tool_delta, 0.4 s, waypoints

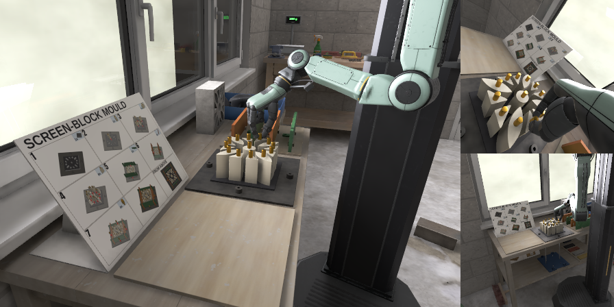R 108 345 979, -4 100 -1, -97 -4 -25, 0, tips 20 43 148, 22 69 150, 8 54 76, -13 51 67. Base. Camera 466, 1 40 92, 100 -2 0

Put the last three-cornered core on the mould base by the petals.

R500500504500500500500t503516495i503484494m500499500r500499501 B501500500
